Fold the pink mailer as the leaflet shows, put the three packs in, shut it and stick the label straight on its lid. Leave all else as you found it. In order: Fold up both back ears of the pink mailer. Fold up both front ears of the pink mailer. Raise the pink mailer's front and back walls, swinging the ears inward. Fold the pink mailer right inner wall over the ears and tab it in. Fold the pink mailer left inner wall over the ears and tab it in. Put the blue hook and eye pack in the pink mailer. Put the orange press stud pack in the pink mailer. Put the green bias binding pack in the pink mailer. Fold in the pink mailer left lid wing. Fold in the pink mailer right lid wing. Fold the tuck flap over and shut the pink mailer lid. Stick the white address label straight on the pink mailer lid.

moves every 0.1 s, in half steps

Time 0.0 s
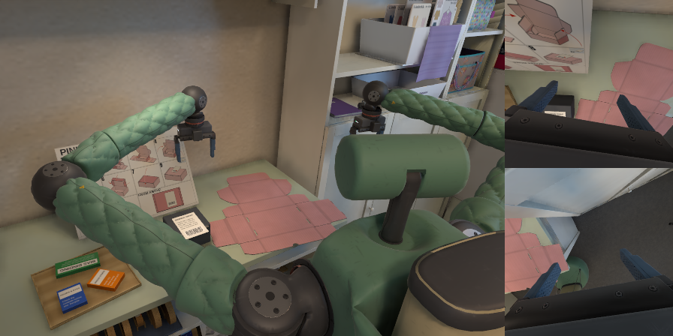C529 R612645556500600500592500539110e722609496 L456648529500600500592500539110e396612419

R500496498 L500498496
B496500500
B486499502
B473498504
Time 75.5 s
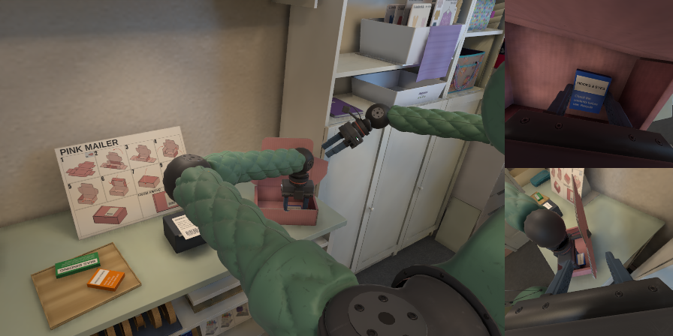C529 R571640537423564496498503600060e721593473 L547693516500600500600500502058e470604419

hold
hold
L500498498
L500496498
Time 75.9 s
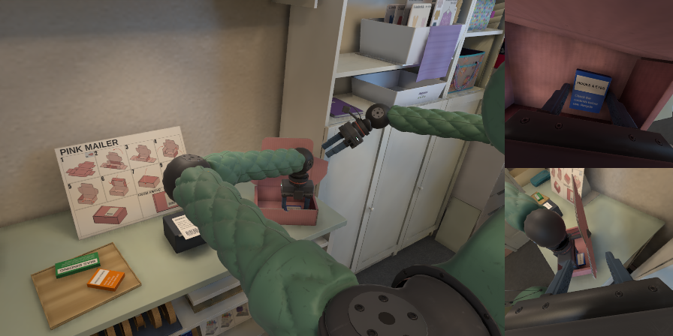C529 R571640537423564496498503600060e721593473 L547693515500600500600500502069e470604419

L500478498
L500454498
L498426496e502470504
L493404493e498454502
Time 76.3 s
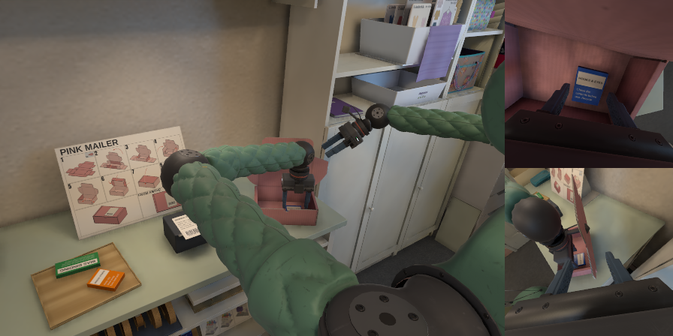C529 R571640538423564496498504600060e721593473 L547684515500600500600500502069e468599419

L471410479500502500500
L441438461
L415466448500502500500
Re489508507 L405484443500504500500e433496447
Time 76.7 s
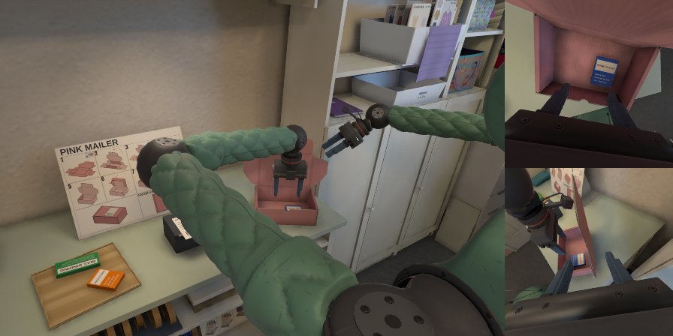C529 R571640537423564496498503600060e721593473 L535670508500600501600500501069e456591410

L407496443498504500500e437500447
Re489512507 L409496442498504500500e439502445
L406494441500504500500e441504441
L406496441500504500500e442508436
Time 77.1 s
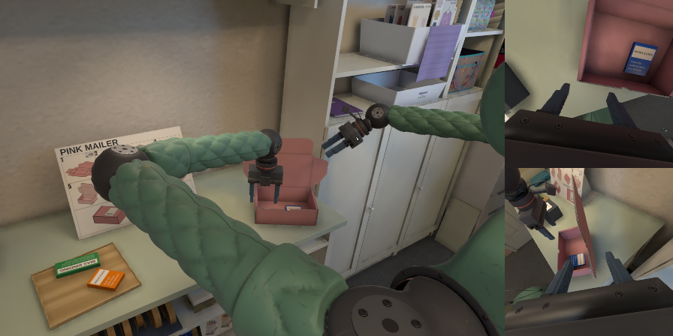C529 R571640537423564496498504600060e721593472 L514670496500600501600500497069e440590395

L407494443500504500500e446506436
Re487512508 L405496443e452502437
L405496443498504500500e454504435
L409496442e456506431
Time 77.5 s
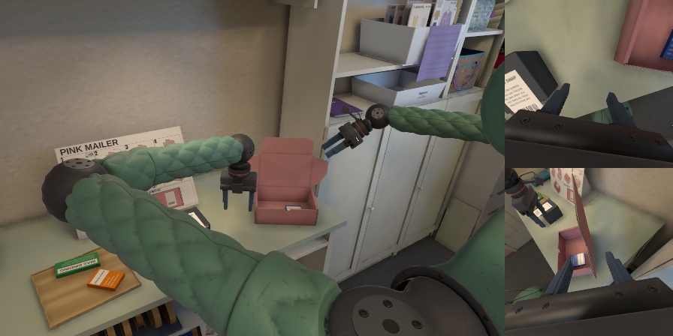C529 R571640537423564496498504600060e721593473 L493669483500600500600500494069e427589377

L409496442500504500500e460502432
L404498441500504500500e461502428
L402494441500504500500
L404496439500504500500
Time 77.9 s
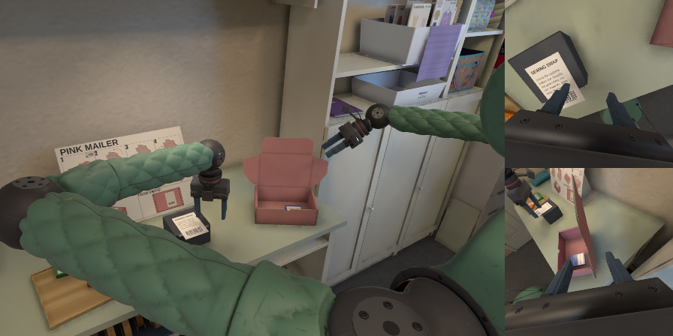C529 R571640537423564496498503600060e721593472 L473669471500600501600500492069e417588359

L406494441500504500500e471506429
L407496443498504500500e476500432
L409496442e481500438
L407498443500504500503e482504436
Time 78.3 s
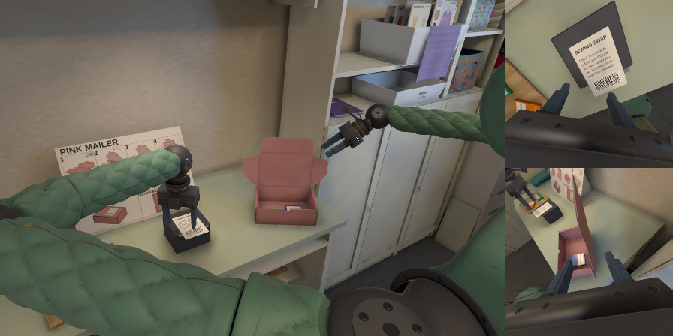C529 R571640537423564496498503600060e721593472 L452669458500600500599500489069e410588340

L410504440
R500496498 L412512436500504500506
L413518432500504502500
L417526429500504502505e491512439
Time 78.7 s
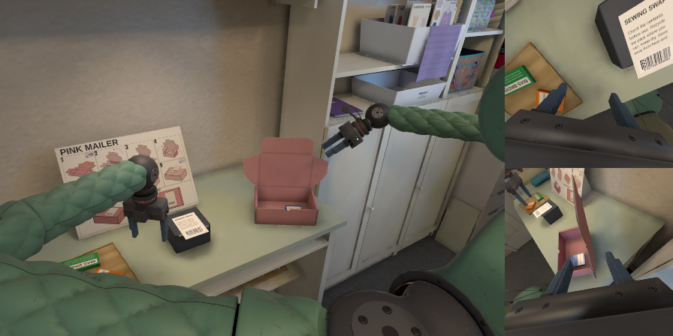C529 R571640537423564496498503600060e721594473 L432671445500600501599500486078e406590322

L422528433500504500500e496510446
L428524440500504500504e497508454
L439522447
L451514457
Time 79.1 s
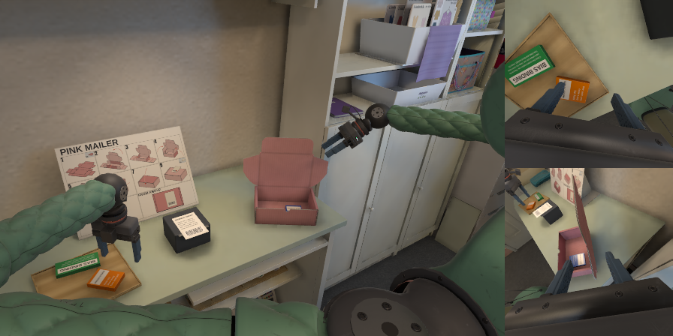C529 R571640537423564496498503600060e721593473 L416677431500600501599500483087e405591308

L462512466500502500500
L473506475
L484502486
hold
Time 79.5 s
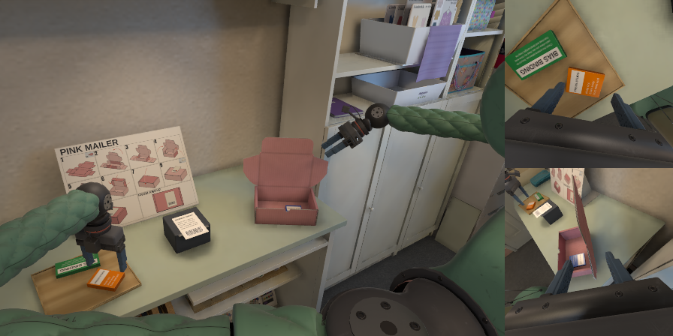C529 R571640537423564496498503600060e721593473 L409680426501600501598499482087e405593302

hold
hold
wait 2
L506496499
hold
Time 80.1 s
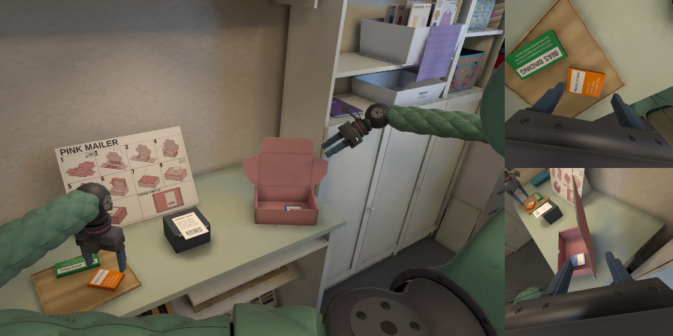C529 R571640537423564496498503600060e721593473 L410680426501600501598500482087e405593302

hold
L502500498500500500497
L509514491500498500496
L514530484
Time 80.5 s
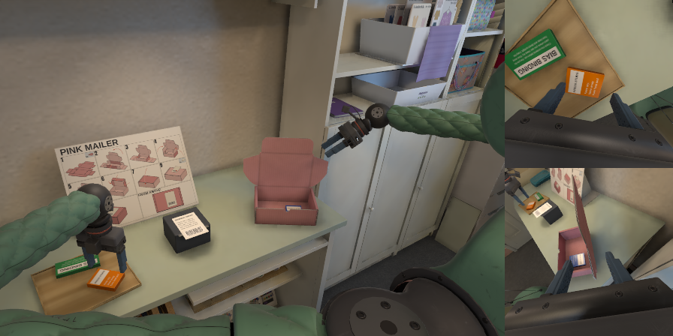C529 R571640537423564496498503600060e721593473 L410681425501600501598500483083e405593302

L511540487500498500497
L505542493e501512522
L502536498500500502497e499504528
L502524498e501506524
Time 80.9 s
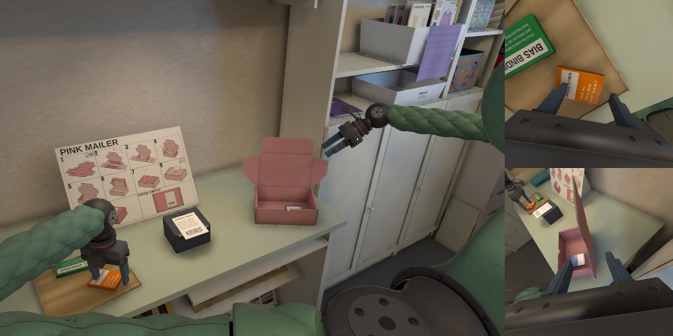C529 R571640537423564496498503600060e721593473 L412690424500600500599500484076e405594303

Re487510508 L502514500500500500497
hold
L502514498500500496497
hold
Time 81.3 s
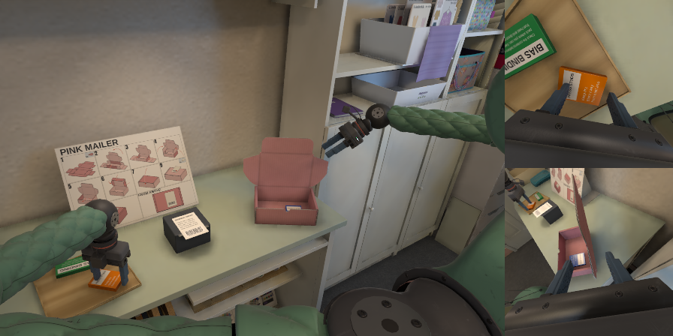C529 R571640537423564496498503600060e720594473 L412691424498600501599502484070e405596303

L502514498500502496497
hold
L502514498499500494497
hold
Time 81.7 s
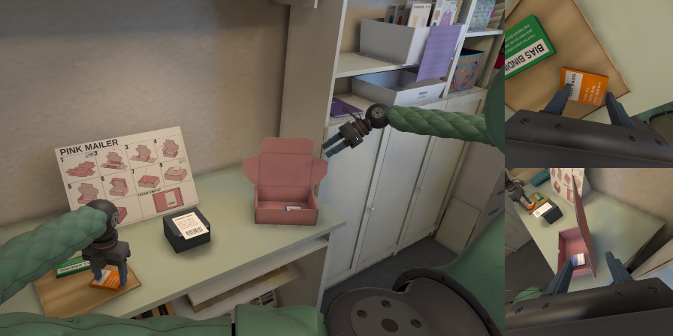C529 R571640537423564496498503600060e720594473 L412691424498600501599502484064e405596303

L502514498499502494497
hold
L504514498500500496497
hold
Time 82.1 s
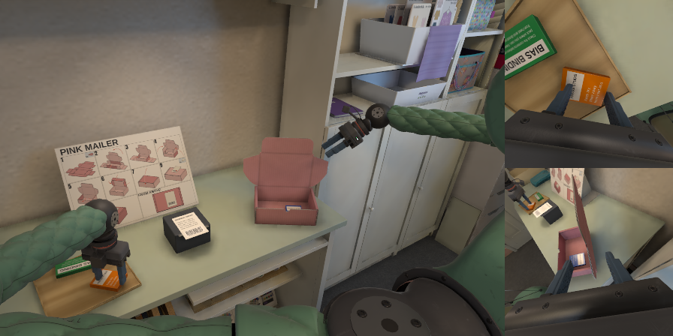C529 R571640537423564496498503600060e720594473 L412690424498600501599502484059e405596303

hold
hold
hold
L504514496499502494496
hold
hold
hold
L504514496499500494509
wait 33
L502498496499500494510
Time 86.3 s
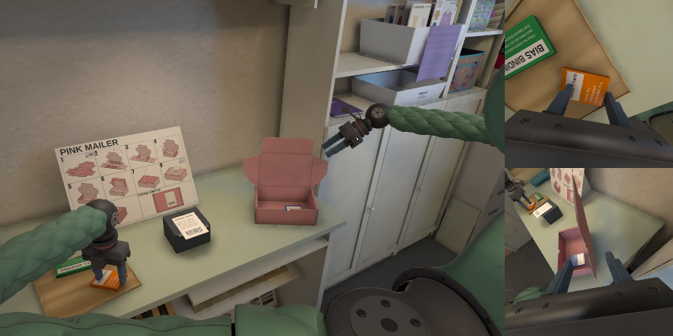C529 R571640537423564496498503600060e720594473 L412690424498600501599502484059e405596303

L502484498
L500474500e499490512
L498470502500500498529
L496478504
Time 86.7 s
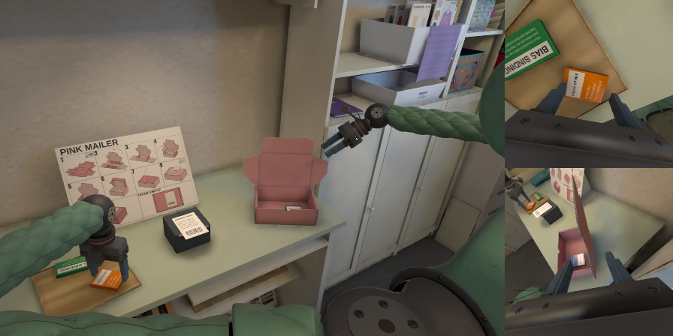C529 R570640537423564496498503600060e721594473 L411687424500600500599500484087e405594302

L495488507
hold
hold
hold
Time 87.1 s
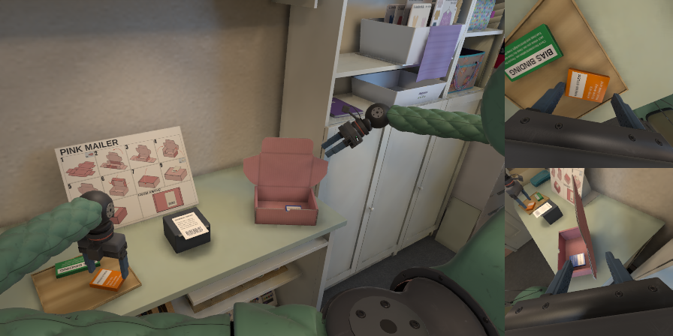C529 R571640537423564496498503600060e721594473 L410686425500600500599500484087e405594303

hold
L500506498500498500506
L496518498500494500500
L496522498
